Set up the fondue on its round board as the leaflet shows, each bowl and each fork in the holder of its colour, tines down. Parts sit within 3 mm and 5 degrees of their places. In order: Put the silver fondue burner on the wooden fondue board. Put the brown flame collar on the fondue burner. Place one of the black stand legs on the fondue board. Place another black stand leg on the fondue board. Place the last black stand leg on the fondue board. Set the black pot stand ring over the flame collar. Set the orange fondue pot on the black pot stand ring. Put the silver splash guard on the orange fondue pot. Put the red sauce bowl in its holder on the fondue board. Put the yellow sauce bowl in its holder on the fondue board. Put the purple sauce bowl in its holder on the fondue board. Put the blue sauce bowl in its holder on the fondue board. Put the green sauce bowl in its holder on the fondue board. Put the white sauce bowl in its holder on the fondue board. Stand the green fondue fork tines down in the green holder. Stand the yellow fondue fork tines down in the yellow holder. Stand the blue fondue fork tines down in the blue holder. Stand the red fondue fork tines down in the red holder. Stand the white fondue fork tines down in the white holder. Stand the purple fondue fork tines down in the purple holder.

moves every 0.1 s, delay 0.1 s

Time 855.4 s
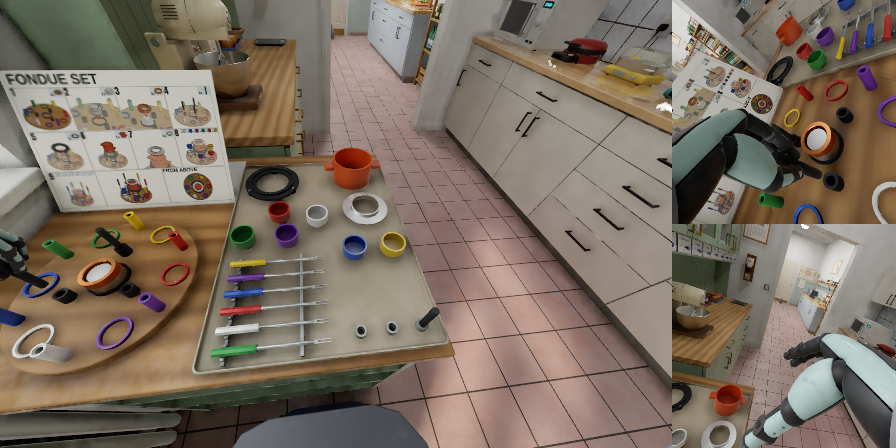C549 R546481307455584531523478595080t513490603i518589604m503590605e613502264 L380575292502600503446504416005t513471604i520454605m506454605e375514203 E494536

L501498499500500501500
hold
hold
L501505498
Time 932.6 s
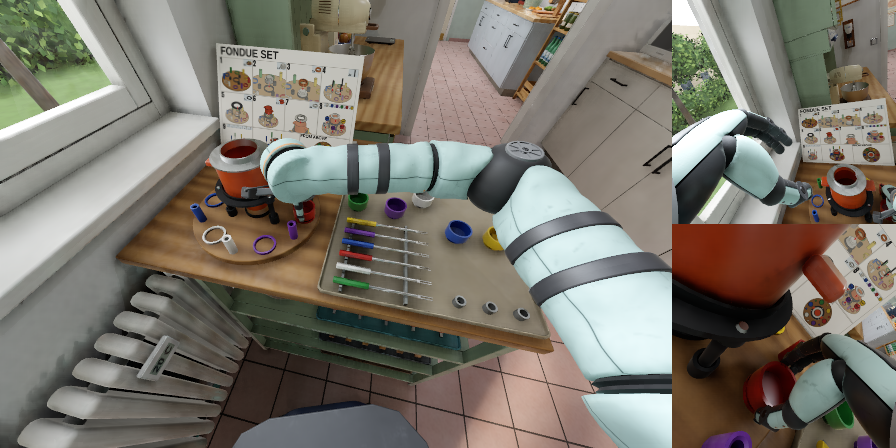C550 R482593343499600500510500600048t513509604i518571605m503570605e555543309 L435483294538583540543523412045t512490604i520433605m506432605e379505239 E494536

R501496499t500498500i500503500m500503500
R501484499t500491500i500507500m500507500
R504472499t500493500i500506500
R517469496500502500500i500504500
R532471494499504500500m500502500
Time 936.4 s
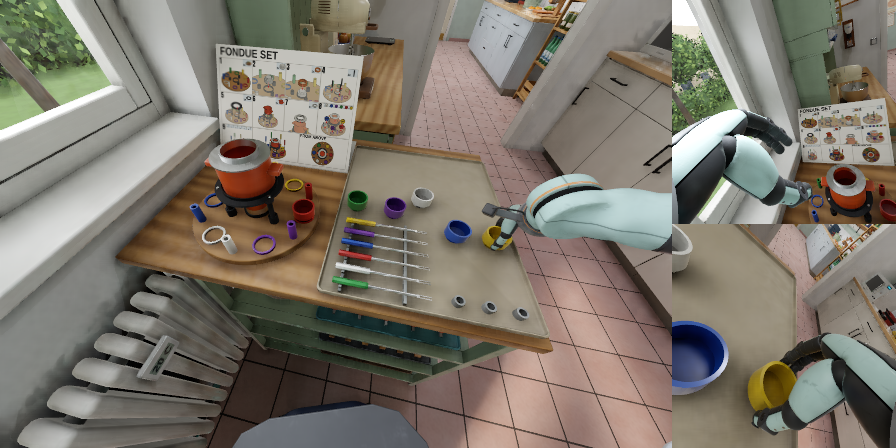C550 R592596328500600500558500582050t513508605i518571606m503570605e627528256 L435483294538584540543523412045t512490604i520433605m506432605e379505239 E494536

Rt500499500i500495500m500495500
Rt499500500i499500500m500499500
Rt500507500i500497500m500499500
Rt501516498i500494499m500498499
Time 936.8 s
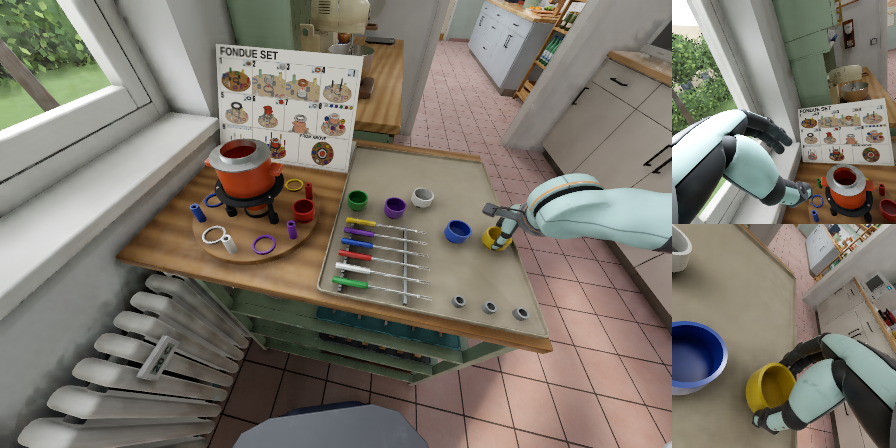C550 R592596328500600500558500582048t513508605i518569606m503568606e627528256 L435483294538584540543523412045t512490604i520433605m506432605e379505239 E494536

Rt501520498i500489499m500495499
R500497499
R499489499t501518497i499487498m500491498
R495480500501499501500
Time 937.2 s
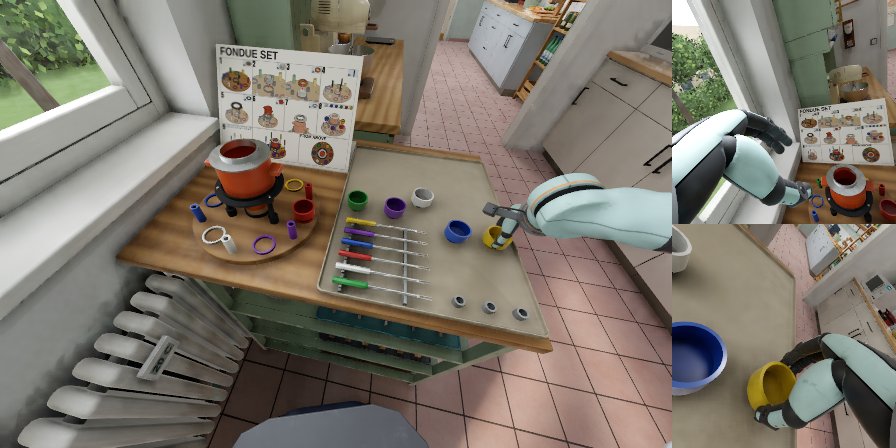C550 R592594328500600500557500582045t513511605i518569606m503568605e627527256 L435483294538584540543523412045t512490604i520433605m506432605e379505239 E494536

R484472504501494501500
R472467509500489500500t501519497
R462470513500486499500
R457476515500484500500
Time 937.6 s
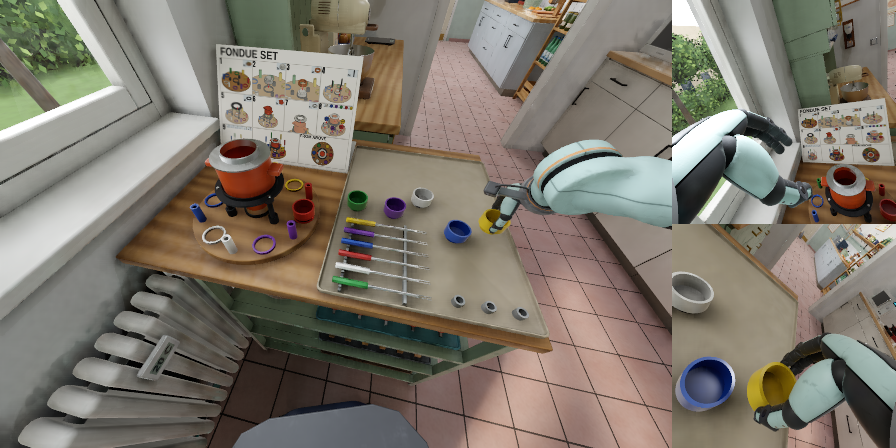C549 R580582332500600500545500589044t513510605i518568605m503567605e625527261 L435483294538584540543523412045t512490604i520433605m506432605e379505239 E494536

R454481516500483500500
R453484517500482500500
R452486517500482500500e482503533
R452487516501482501500e479502532
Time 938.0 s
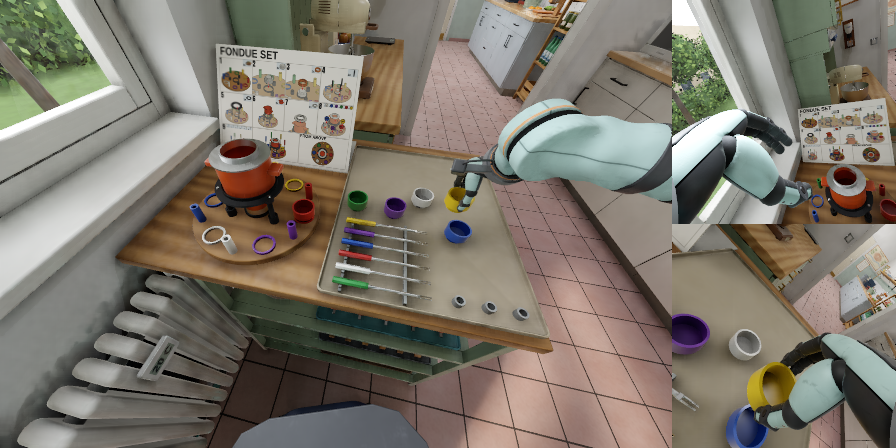C550 R560575340500600499519500598044t513510605i518568605m503567605e618528275 L435483294538584540543523412045t512490604i520433605m506432605e379505239 E494536

R452489516501482501500
R453491516501482501500
R453493516501482501500
R453494517501482500500
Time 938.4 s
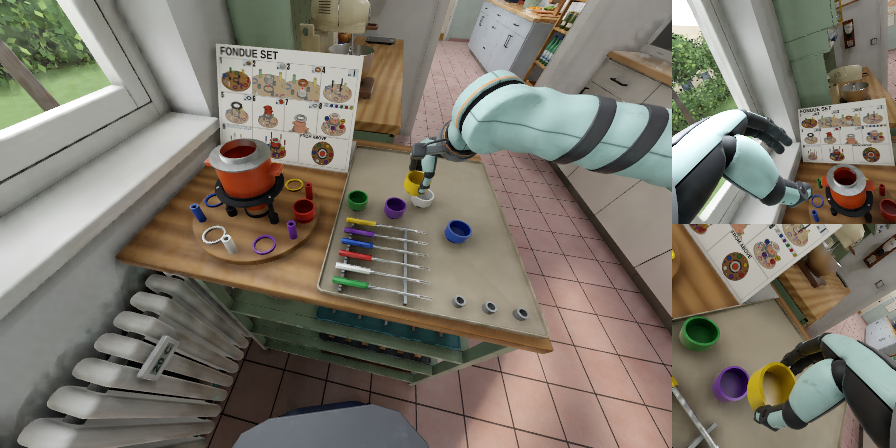C550 R538571347500600500491500600044t513510605i518568605m503567605e607531289 L435483294538584540543523412045t512490604i520433605m506432605e379505239 E494536

R452495517500482500500
R452496516500482501500
R453498516501481501500
R453499517502482501500
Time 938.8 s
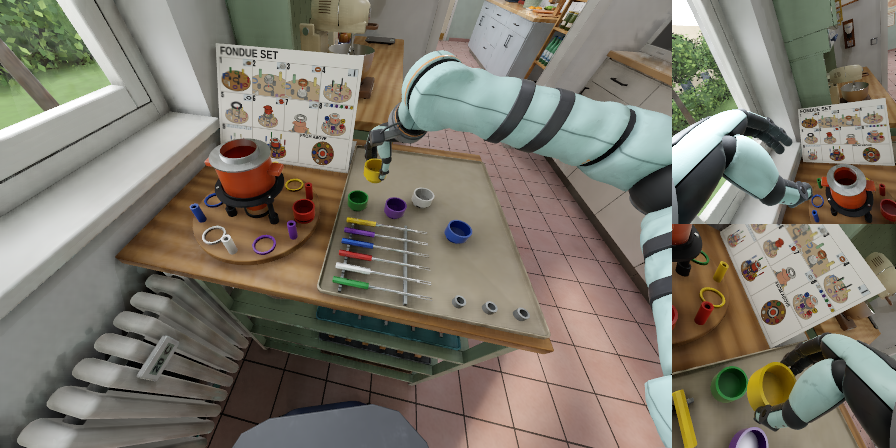C550 R517570355500600499463501593044t513510605i518568605m503567605e592534300 L435483294538584540543523412045t512490604i520433605m506432605e379505239 E494536

R453501517501482501500
R454503517501482501500
R453505517501482501500
R453507517501482501500
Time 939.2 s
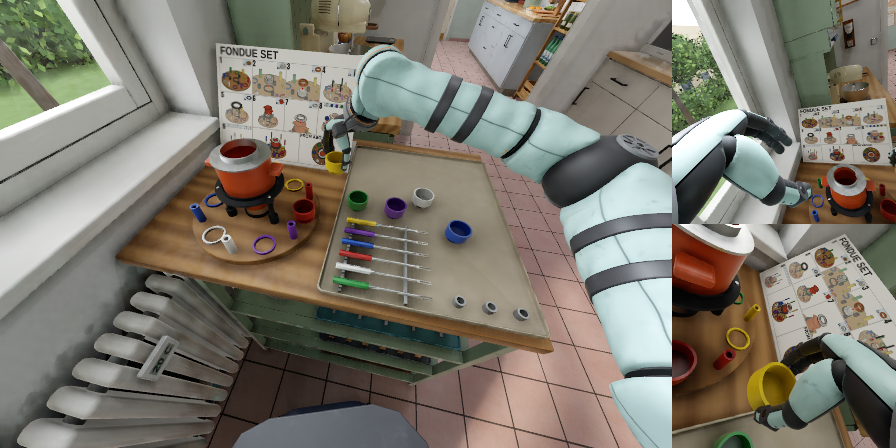C550 R495571363500600499439501579044t513510605i518568605m503567605e572539307 L435483294538584540543523413045t512490604i520433605m506432605e379505239 E494536

R455511517502483501500
R457516516502484501500
R464524513501486501500
R474530509501490501500
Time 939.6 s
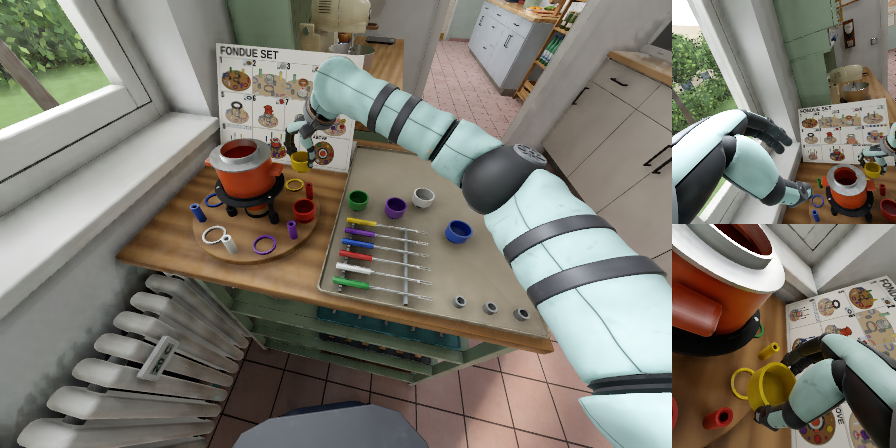C550 R476579370500600499421501561044t513510605i518568605m503567605e549545309 L435483294538584540543523413045t512490604i520433605m506432605e379505238 E494536

R488527505502495500500
R499520502
R502510500
hold
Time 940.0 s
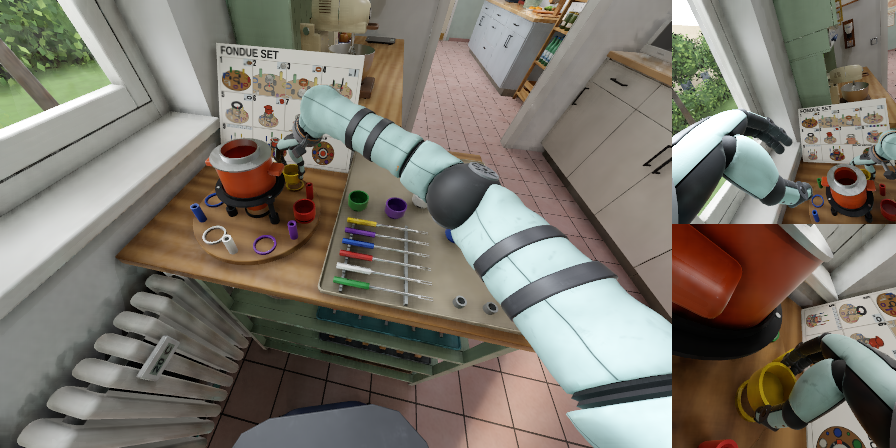C550 R472588371500600500418500557044t513510605i518568605m503567605e544550308 L435483294538584540543523412045t512490604i520433605m506432605e379505238 E494536

R502499498
hold
Rt500519497m501493499
R502499499
R502503499499500500500
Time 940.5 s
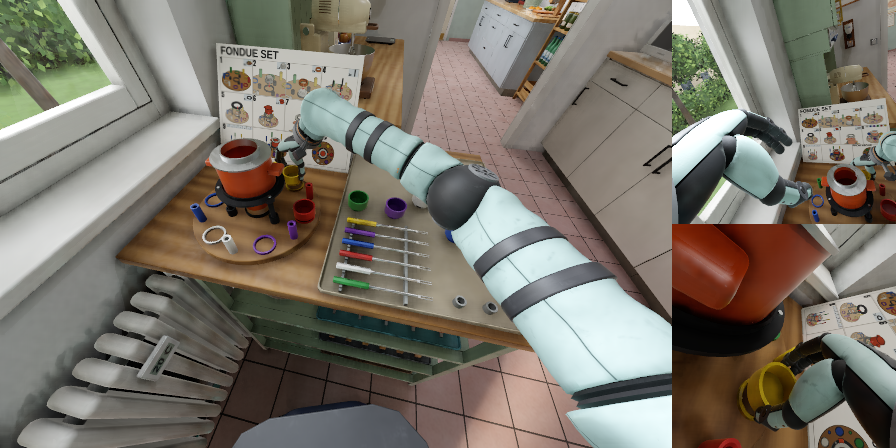C550 R472589371500600500418500558044t513510605i518568605m503567605e544551308 L435483294538583540543523412045t512490604i520433605m506432605e379505239 E494536

R502507499
R502507499
R502505498
hold
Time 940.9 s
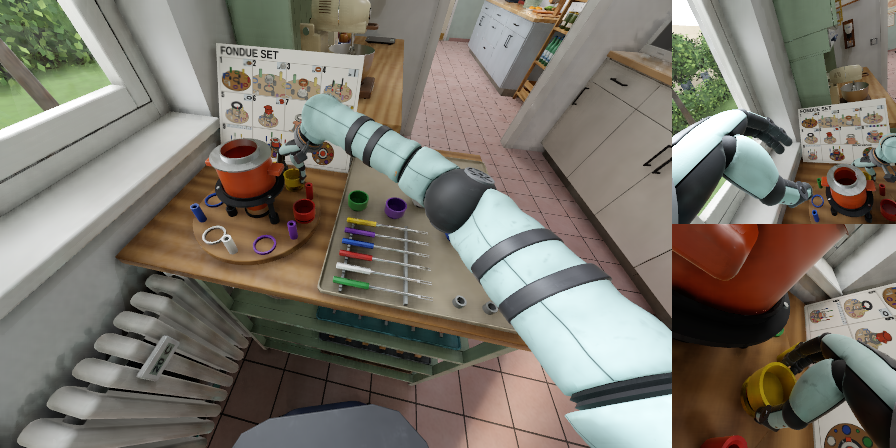C550 R473592372500600499418501558044t513510604i518568605m503567605e544552307 L435483294538583540543523412045t512490604i520433605m506432605e379505238 E494536

hold
hold
R501499499t500510499i499494499m500496499
Rt501500500i500499500m500499500
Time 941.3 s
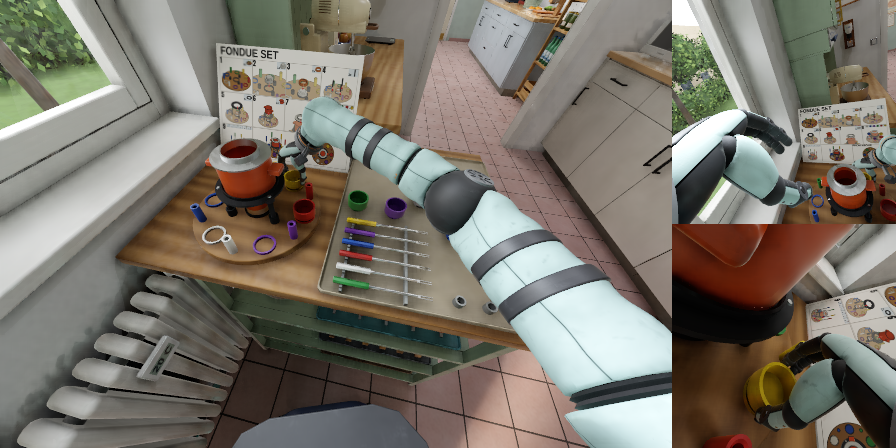C550 R473593372500600499418501558044t513510604i518568605m503567605e544552307 L435483294538583540543523412045t512490604i520433605m506432605e379505239 E494536

Rt500499500i500501500m500501500
Rt500499500i500502500m500502500
Rt500499500i500502500m500503500
R502496498t500498500i500503500m500503500
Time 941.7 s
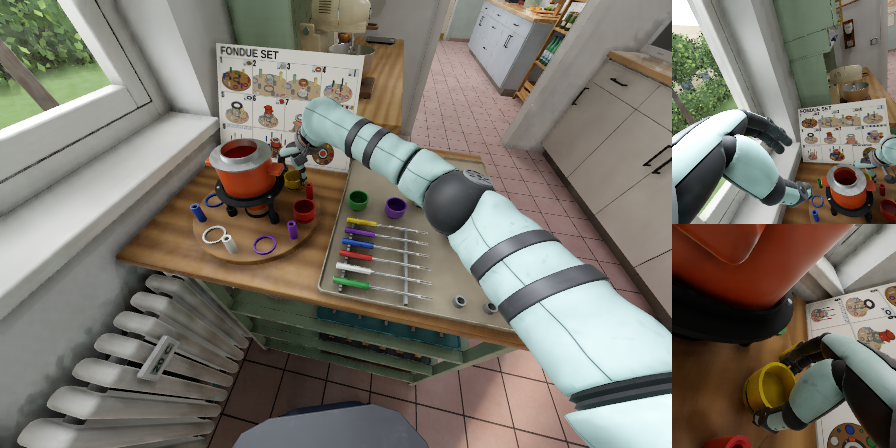C550 R472593372500600499418501558049t513508604i518570605m503569605e543553307 L435483294538583540543523412045t512490604i520433605m506432605e379505239 E494536

R502483498t500493500i500507500m500508500
R504470498t500494500
R517465493501502499500e520481504
R532467487502504497500
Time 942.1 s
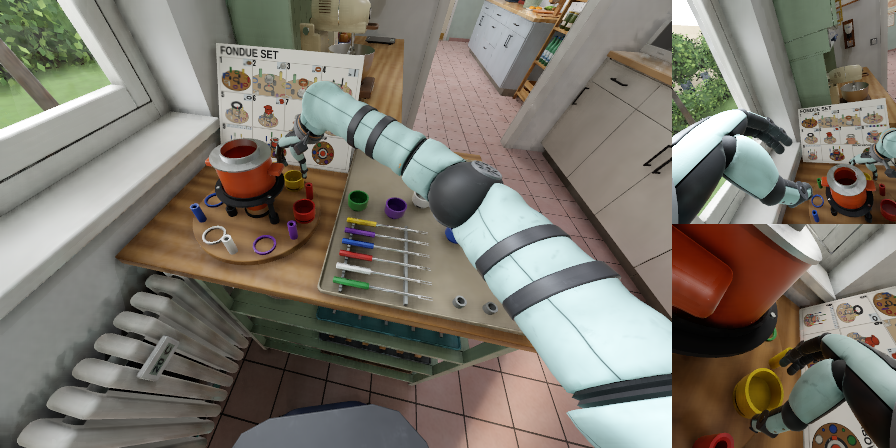C550 R476583371501600500419501559062t513502605i518576605m503576605e549547308 L435483294538583540543523412045t512490604i520433605m506432605e379505238 E494536

R545476483503505496500i500501500
R551487482504505496500
R553494481504505496500
R553498481504506496500
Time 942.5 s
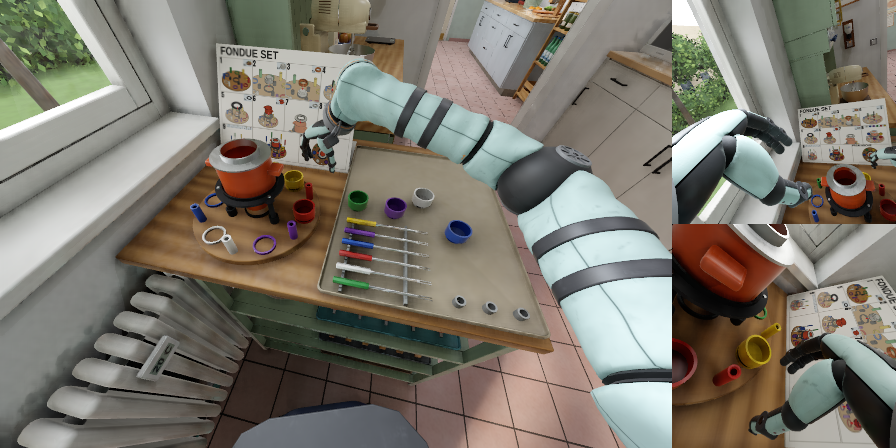C550 R496576364507600507424501565063t513501605i518577605m503577605e573543307 L435483294538583540543523412045t512490604i520433605m506432605e379505239 E494536

R552501481503506496500
R552504481503506495500
R552508481503506495500
R551512482503505496500
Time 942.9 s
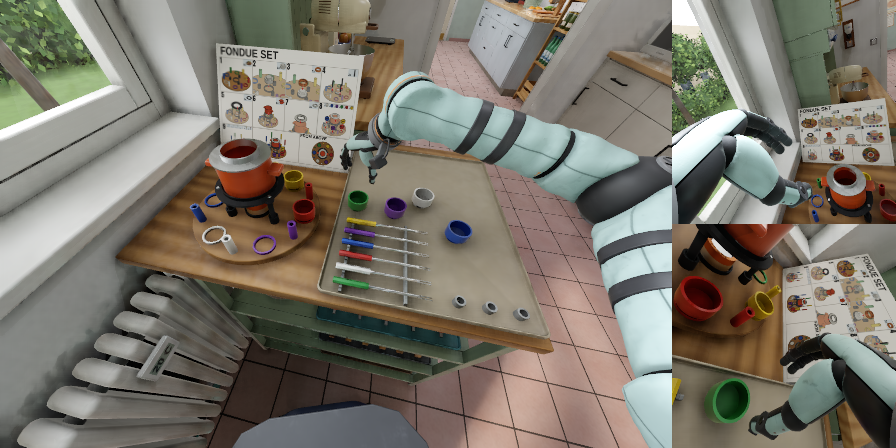C550 R519578356514598513431500572063t513501604i518577605m503577605e595542299 L435483294538583540543523412045t512490604i520433605m506432605e379505239 E494536

R547517483503505496500
R541521485503505496500
R527520490
R513517495500501498500
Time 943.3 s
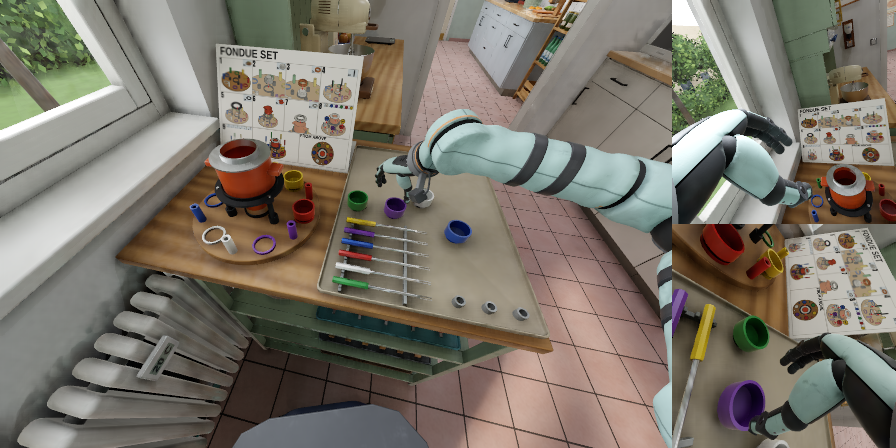C550 R536587350519597517435500576063t513501604i518577605m503577605e608544289 L435483294538583540543523412045t512490604i520433605m506432605e379505239 E494536

R505510498500501499500
hold
hold
hold
hold
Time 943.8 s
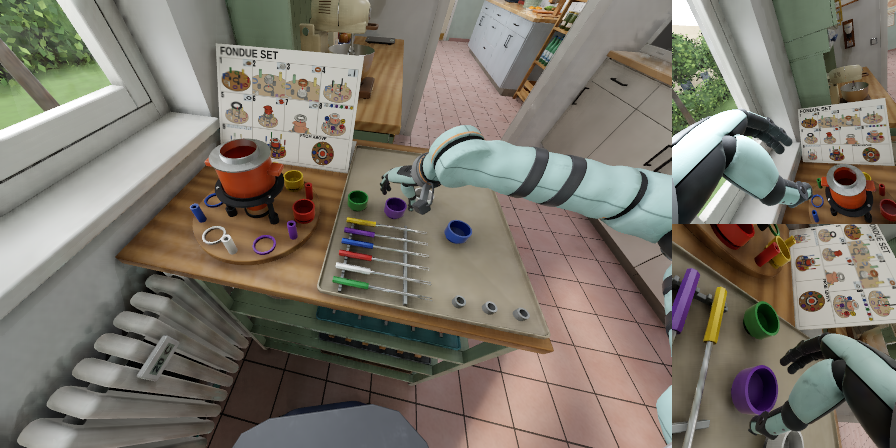C550 R538589350520597516436500577063t513501604i518577605m503577605e609545289 L435483294538584540543523412045t512490604i520433605m506432605e379505239 E494536

hold
R499498499
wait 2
R500499499
hold
R500500499
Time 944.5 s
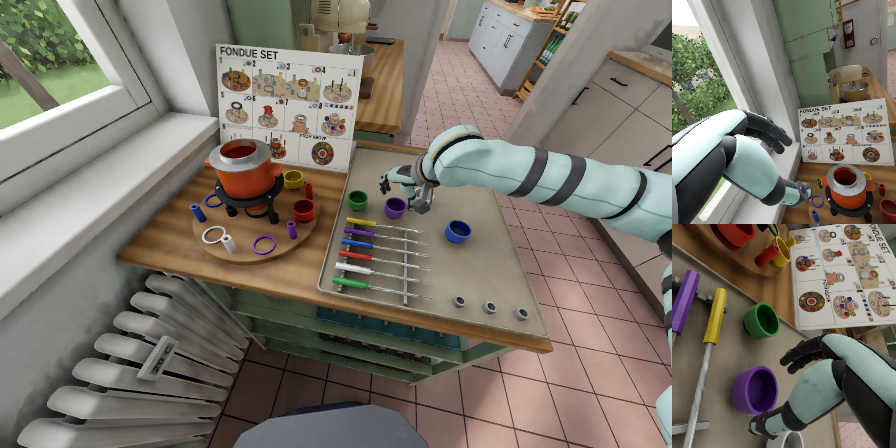C550 R537589350520597516436500577063t513501604i518577605m503577605e609545289 L435483294538584540543523412045t512490604i520433605m506432605e379505239 E494536

R500506499
R501513498t500503500i500496500m500497500
R501513498t500505500i500494500m500495500
R500510499t500505500
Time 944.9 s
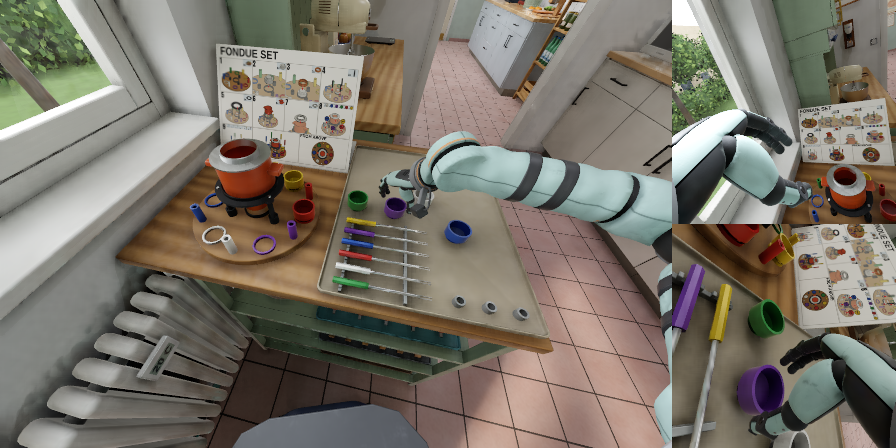C550 R538594350520597516436500577060t513502605i518576605m503576605e609547289 L435483294538584540543523412045t512490604i520433605m506432605e379505239 E494536

R500505499t500505500i500494500m500495500
Rt500505500i500494500m500495500
Rm500495500
Rt500504500i500495500m500495500
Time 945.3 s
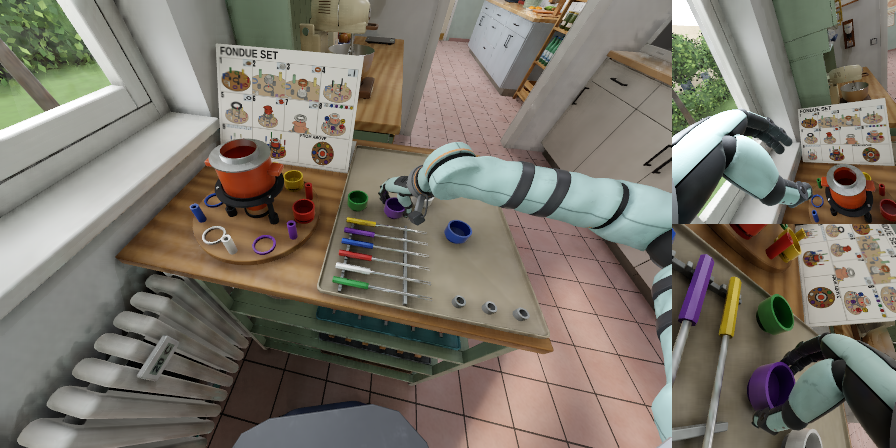C550 R538596350520597516436500577049t513508605i518569605m503570605e609548289 L435483294538584540543523412045t512490604i520433605m506432605e379505239 E494536

Rt500499500i500501500m500495500
Rt499500500i500499500m501500500
Rt500508500i500496500m500499500
Rt501516499i500491499m500497499
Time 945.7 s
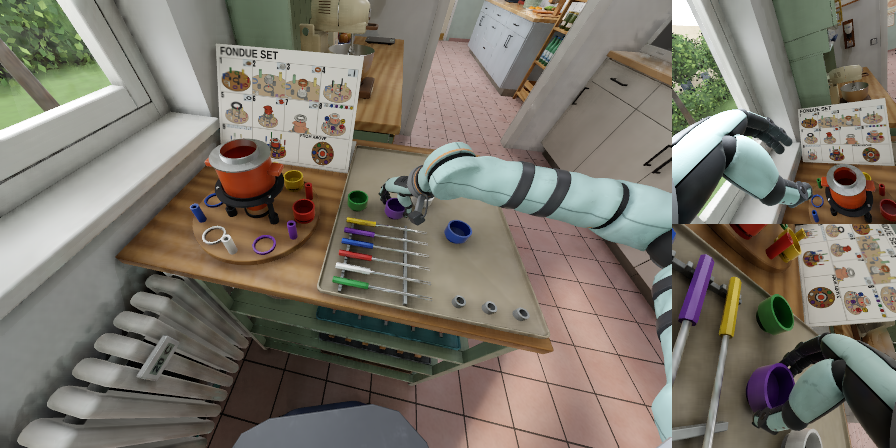C550 R538596350520597516436500577047t513507605i518568605m503567606e609548289 L435483294538584540543523412045t512490604i520433605m506432605e379505239 E494536

Rt501520497i499488498m500494498
R500497499
R499489499t501519497i499487498m500493498
R497479498
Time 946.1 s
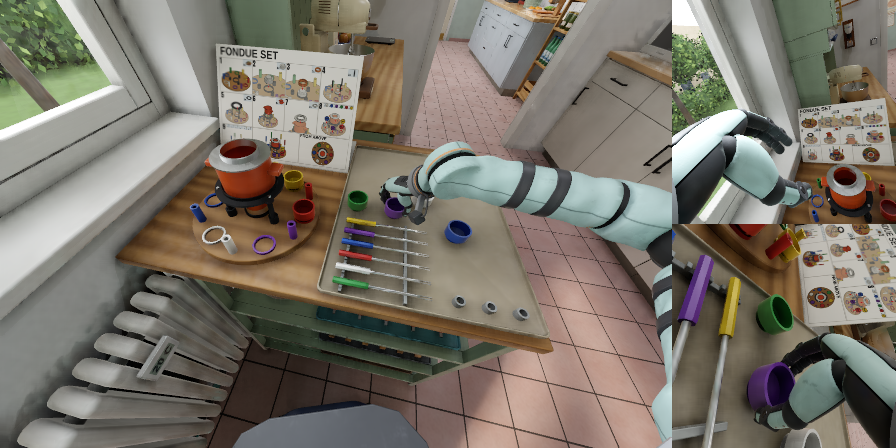C550 R537594350520597516436500577044t513510604i518567605m503567605e609547289 L435483294538584540543523412045t512490604i520433605m506432605e379505239 E494536

R487468494501496500500
R475462489500492500500
R465465486500490500500
R459471484500488500500
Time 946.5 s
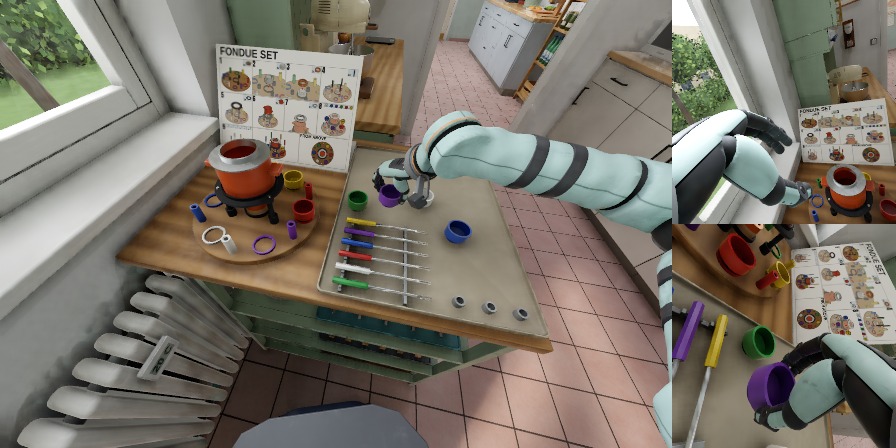C550 R527580346518597519428500570044t513510604i518567605m503566605e604541293 L435483294538584540543523412045t512490604i520433605m506432605e379505239 E494536

R455477482500487500500
R453482481500486500500
R453486480500485500500e470494517
R452490480500485501500
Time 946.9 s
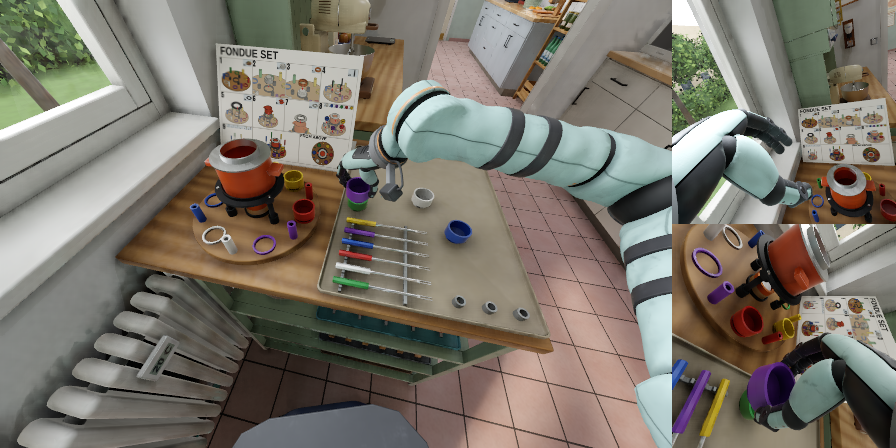C550 R506572338515596522415501553044t513510604i518567605m503566605e592538300 L435483294538584540543523412045t512490604i520433605m506432605e379505239 E494536

R452493480500485501500
R452496480500485500500
R452500480500485500500
R452504480500485501500
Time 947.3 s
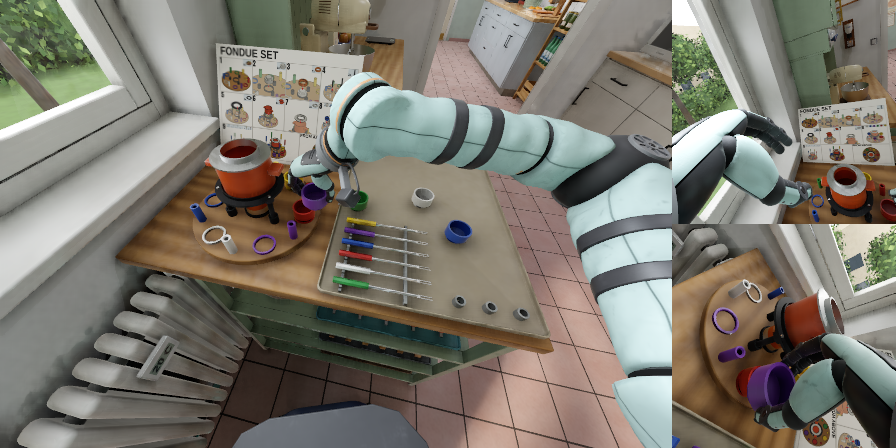C550 R484571330509596525405501532044t513510604i518567605m503566605e575538307 L435483294538584540543523412045t512490604i520433605m506432605e379505239 E494536

R454511481500486501500
R457517482500487501500
R466526486500489501500
R477533490500493501500
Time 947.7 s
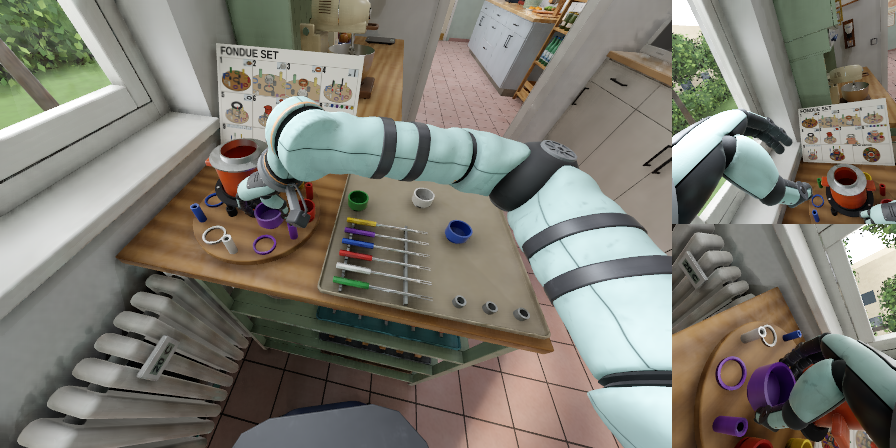C550 R465579322504597525401501512044t513510604i518567605m503566605e559545309 L435483294538583540543523412045t512490604i520433605m506432605e379505239 E494536

R490529494500496501500
R499521498
R502510499
R501502499
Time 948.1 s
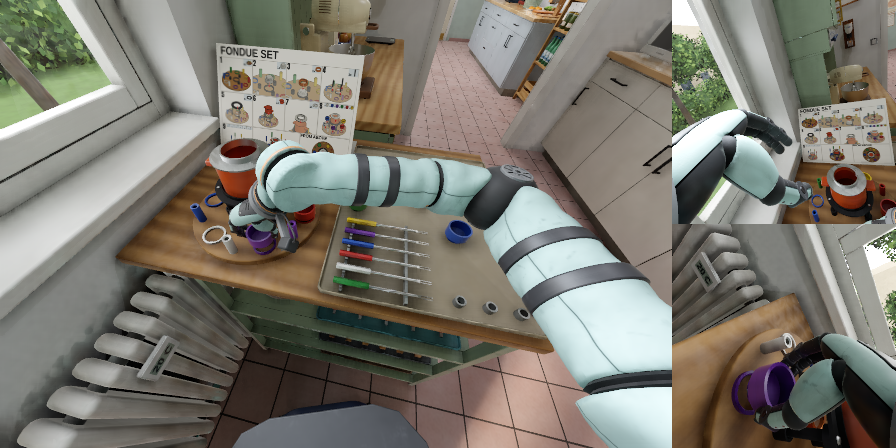C550 R462589321503597525400501509044t513510604i518567605m503566605e557552309 L435483294538584540543523412045t512490604i520433605m506432605e379505239 E494536

R501499499
hold
hold
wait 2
R502499499
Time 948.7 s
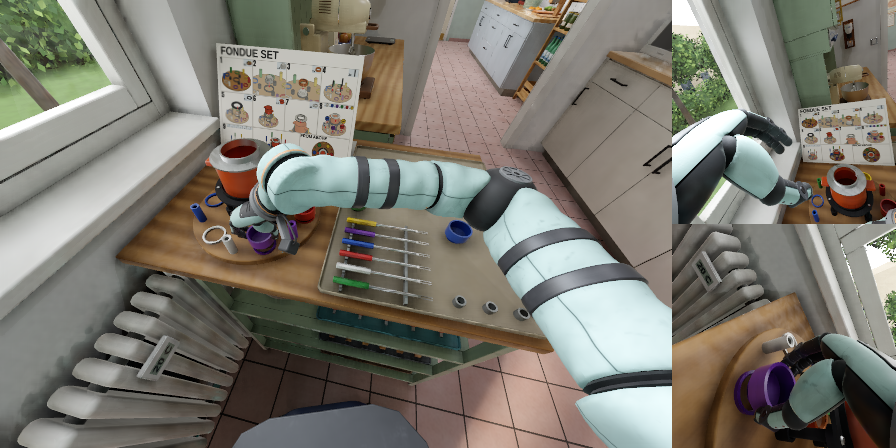C550 R462590321503597525400500509044t513510604i518567605m503566605e557552309 L435483294538583540543523412045t512490604i520433605m506432605e379505239 E494536

hold
hold
hold
R501500500499500500500
R501503500497500500500
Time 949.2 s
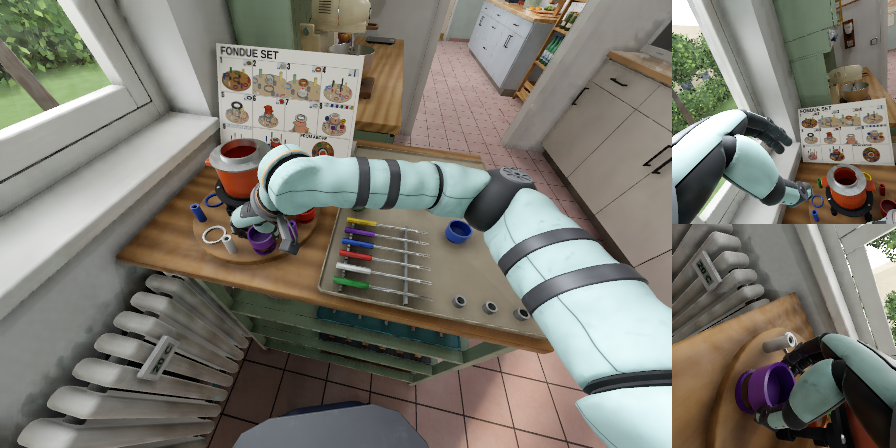C550 R462590321503597525400501509044t513510604i518567605m503566605e557552309 L435483294538583540543523412045t512490604i520433605m506432605e379505239 E494536

R501505500
R501505499
R501503499
hold
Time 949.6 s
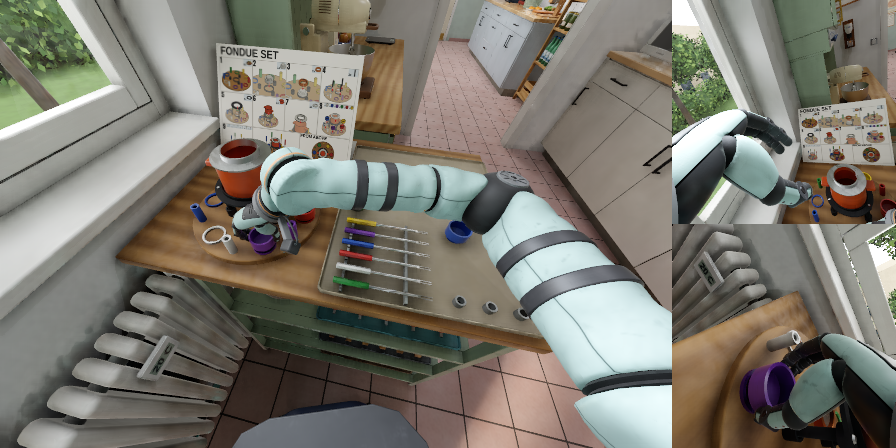C550 R462593321503597523400501509044t513510604i518567605m503566605e557554309 L435483294538583540543523412045t512490604i520433605m506432605e379505239 E494536

hold
hold
Rt500509499i500493499m501497500
Rt499500500i500499500m500499500
Rt500499500i500501500m500501500
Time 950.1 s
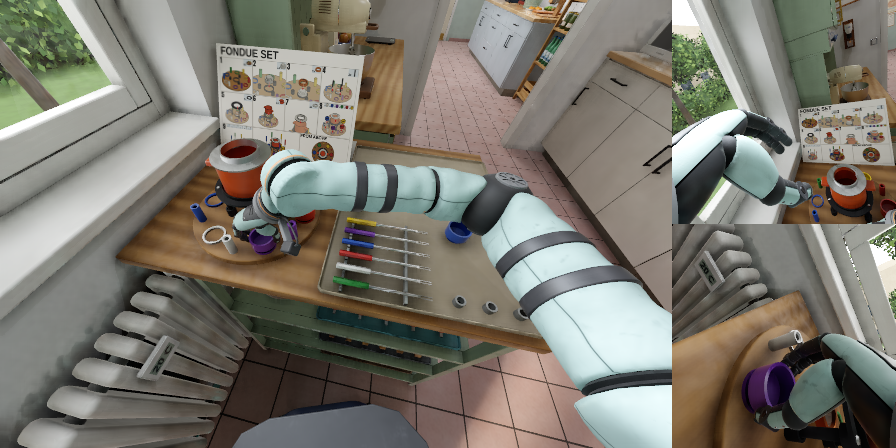C550 R462593321503597523400501509045t513509604i518567605m503567605e557554309 L435483294538583540543523412045t512490604i520433605m506432605e379505239 E494536

Rt500499500i500502500m500502500
Rt500499500i500503500m500503500
R502496499t500498500i500503500m500503500
R501485499t500493500i500507500m500508500
R503473499500501500500t500494500
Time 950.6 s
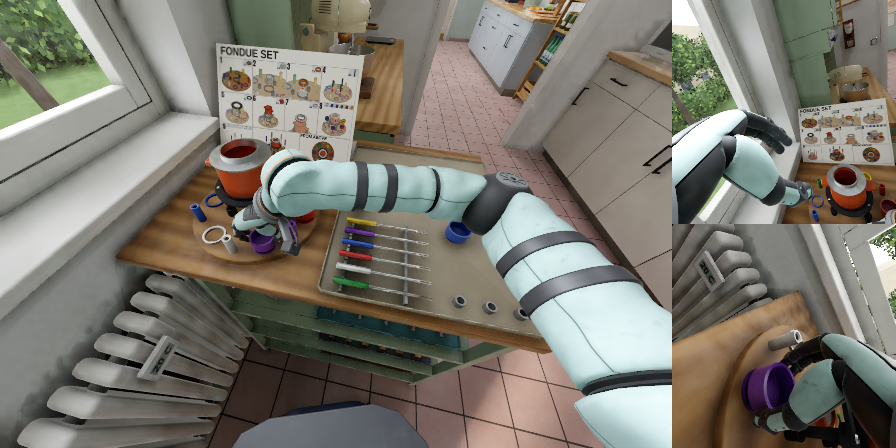C550 R463592321503597523400501509051t513506604i518571605m503570605e557552309 L435483294538583540543523412045t512490604i520433605m506432605e379505239 E494536

R516469500499506500500t500496500i500505500
R531470502500511500500t500499500
R543478503500514500500t500499500i500502500m501502500
R549486504500516500500
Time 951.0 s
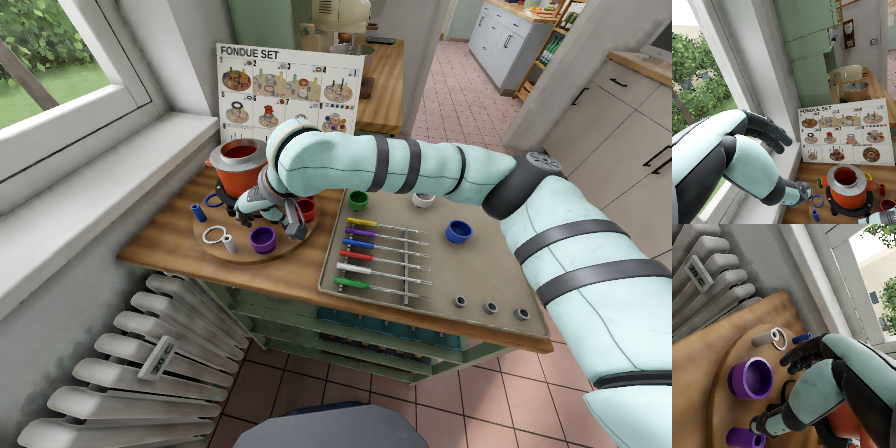C550 R472579322505597522402501520062t513501604i518576605m503576605e568543308 L435483294538583540543523412045t512490604i520433605m506432605e379505239 E494536

R551491504500517500500
R551494504500518499500
R551496504500518499500
R552498503500518499500
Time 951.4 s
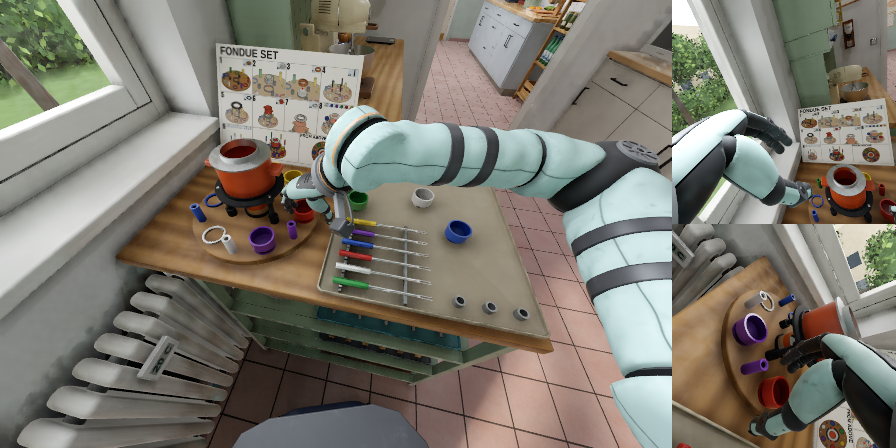C550 R494576324511597521411500545064t512501604i518578605m504578605e586538303 L435483294538583540543523412045t512490604i520433605m506432605e379505239 E494536

R552499503500518499500
R552500504500518499500
R552501505499518499500
R552502504499518498500
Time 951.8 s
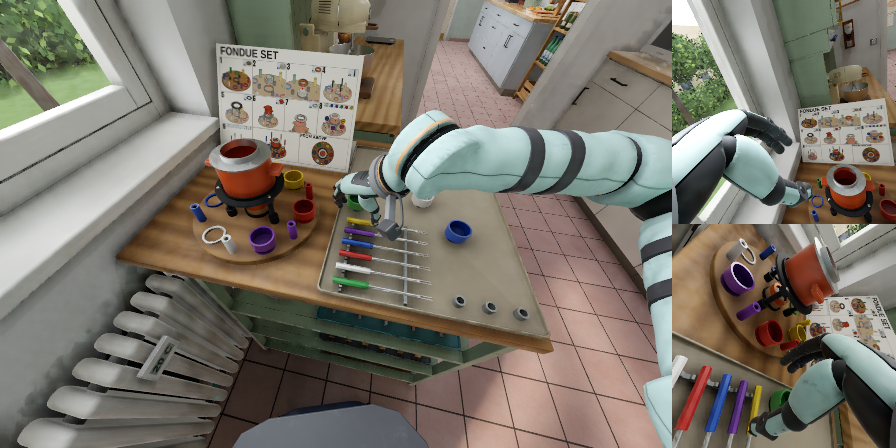C550 R516576326516597518426500567064t512501604i518578605m504578605e603534293 L435483294538583540543523412045t512490604i520433605m506432605e379505239 E494536

R551503504500518498500
R551504504500518499500
R551505504500518499500
R551507504500518499500
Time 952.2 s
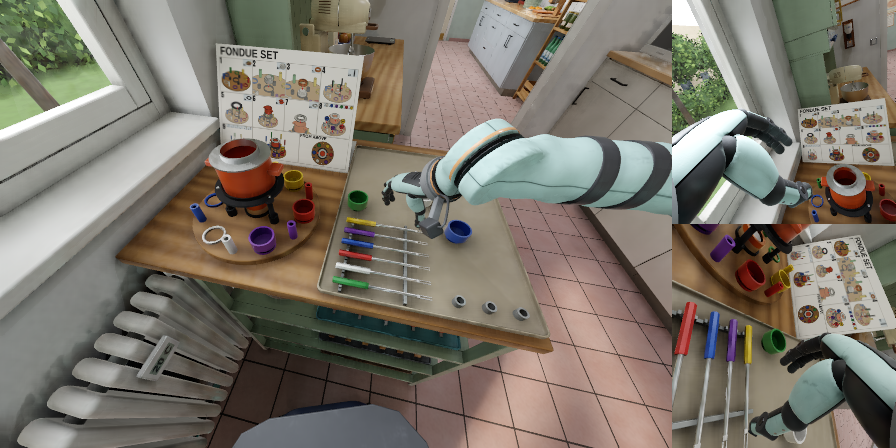C550 R539578328521597512447501585064t512501604i518578605m504578605e615532280 L435483294538583540543523412045t512490604i520433605m506432605e379505239 E494536

R550508504500518499500
R549510504501517499500
R545513503501516499500
R539515502500514499500
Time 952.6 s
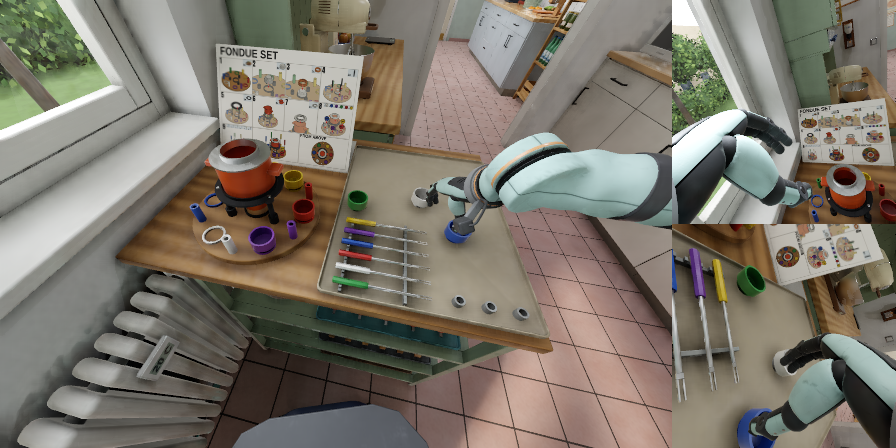C550 R561583331524597507471500596064t512501604i518578605m504578605e623531267 L435483294538583540543523412045t512490604i520433605m506432605e379505239 E494536

R526515502500509499500
R513513501500505499500
R505507500
hold
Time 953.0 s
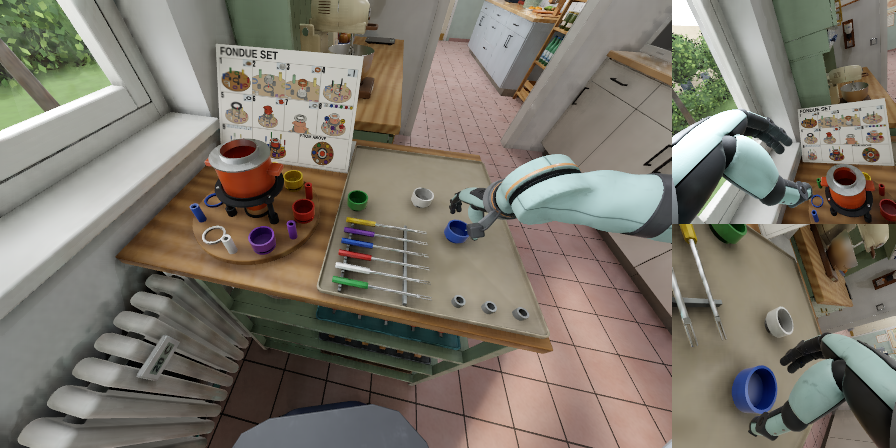C550 R571590331525597504483501599064t512501604i518578605m504578605e624531265 L435483294538584540543523412045t512490604i520433605m506432605e379505239 E494536

hold
hold
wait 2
R498499499
hold
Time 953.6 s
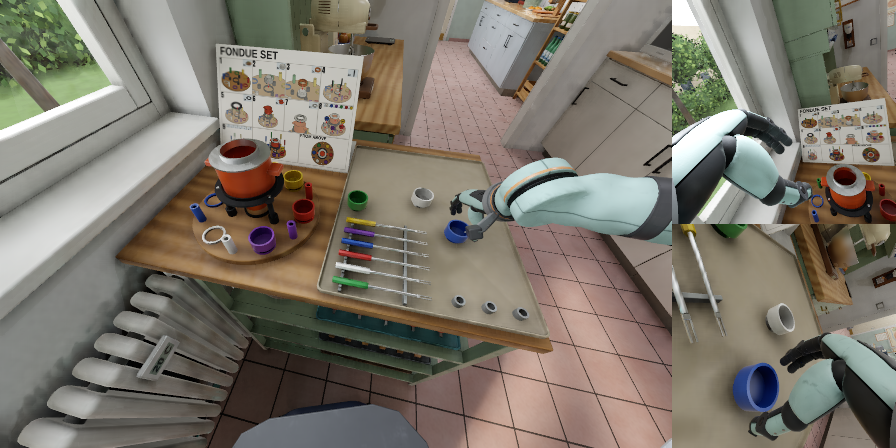C550 R571590331526597504483501599064t512501604i518578605m504578605e624532265 L435483294538584540543523412045t512490604i520433605m506432605e379505239 E494536

hold
hold
R499506499
R499513500501499501500t500503500i500497500m500497500
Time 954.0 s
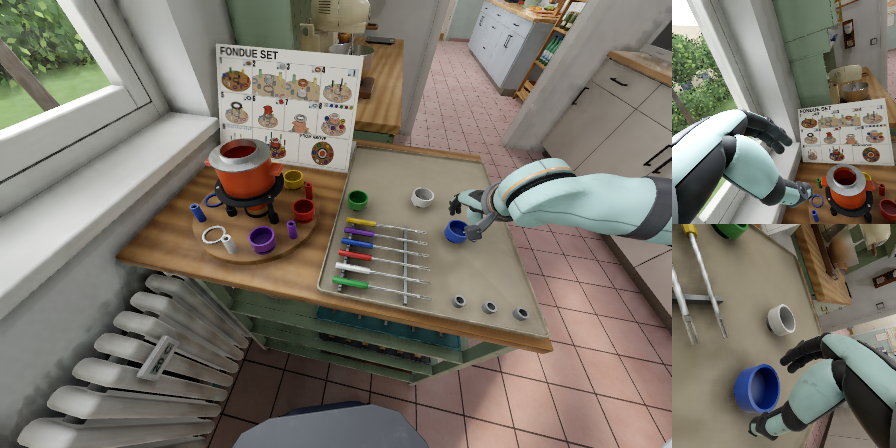C550 R571591331526597504483501599064t512501604i518578605m504578605e624532266 L435483294538584540543523412045t512490604i520433605m506432605e379505239 E494536

R500512501t500505500i500494500m500495500
R500509500t500505500
R499504499t500505500i500494500m500495500
Rt500505500i500494500m500495500
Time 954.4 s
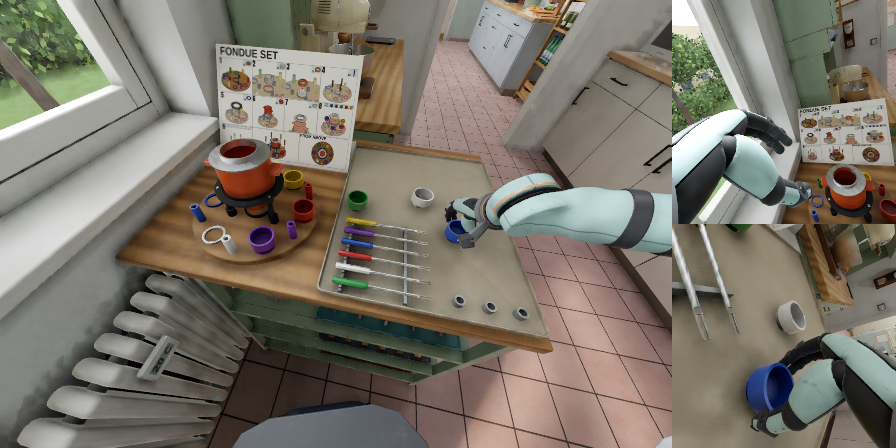C550 R570596332525597504483500598054t513505604i518572605m504573605e624534266 L435483294538584540543523412045t512490604i520433605m506432605e379505239 E494536

Rt500505500i500495500m500495500
Rt500505500i500495500m500495500
Rt500499500i499500500m500495500
Rt500503500i500498500m500499500
Rt500510500i500494500m500498500
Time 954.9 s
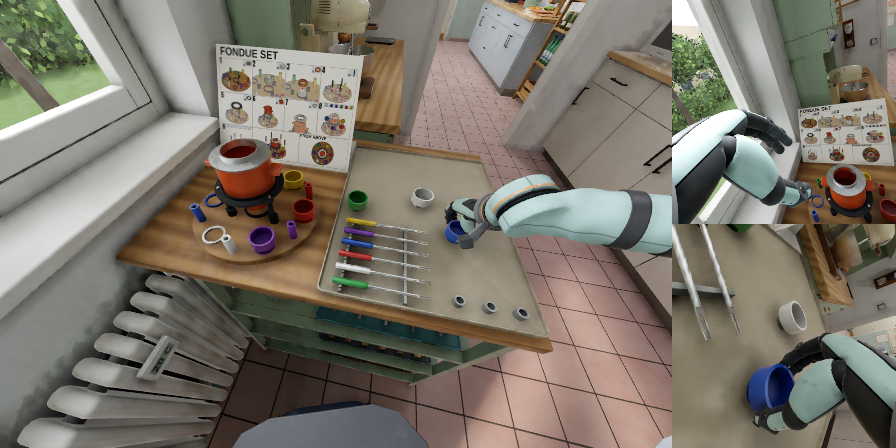C550 R570596332525597505483500598047t513508605i518567605m504568605e624534267 L435483294538584540543523412045t512490604i520433605m506432605e379505239 E494536

Rt501518498i500490499m500497499
Rt501520498i500489499m500495499
R500498499t501519497i499488498m500494499
R500492499t501519497i499487498m500493499
R500485499
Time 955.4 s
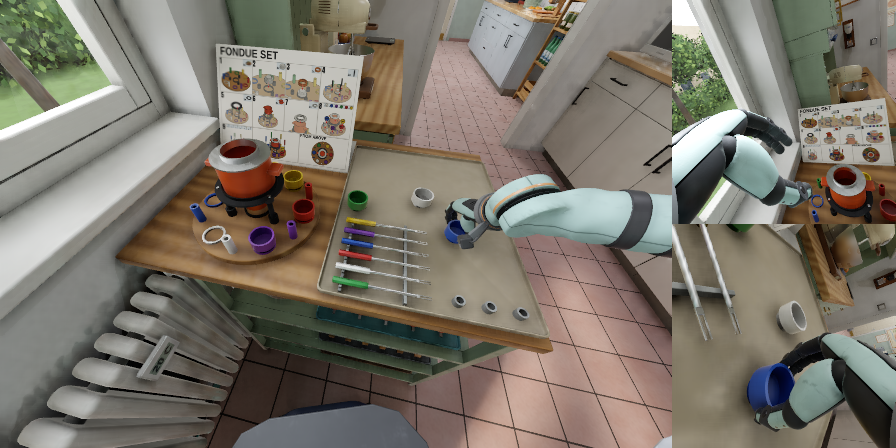C550 R570595332525597505482500598045t513510605i518567605m504568605e624534266 L435483294538584540543523412045t512490604i520433605m506432605e379505239 E494536

R500478499
R500473499
R500477499
R500484499
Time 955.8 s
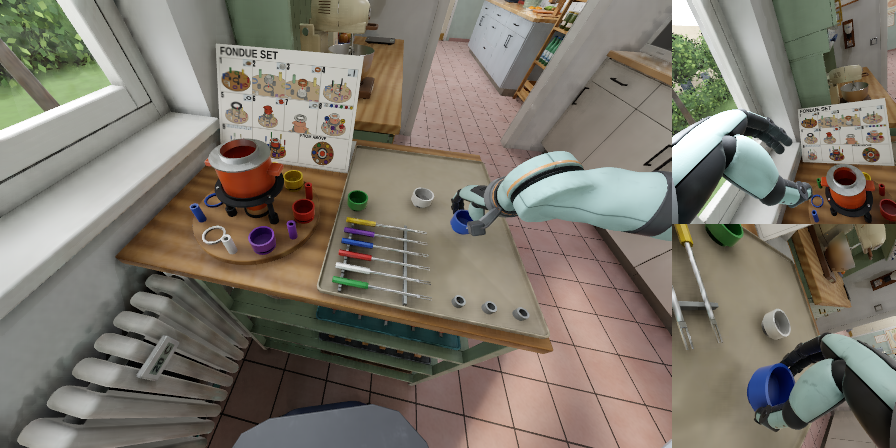C550 R570585332525597505483500598044t513510605i518567605m503568605e624530264 L435483294538584540543523412045t512490604i520433605m506432605e379505239 E494536

R500491499
hold
hold
B500500501
R500498499 B502501510
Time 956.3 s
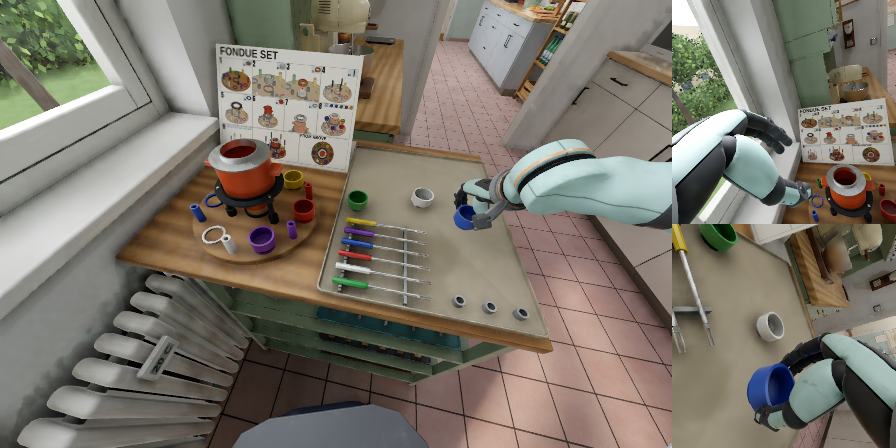C550 R570583332525597505482500598044t513510605i518567605m503568605e624530264 L435483294538584540543523412045t512490604i520433605m506432605e379505239 E494536

B507503525
B511504541
B514506553
B517507561
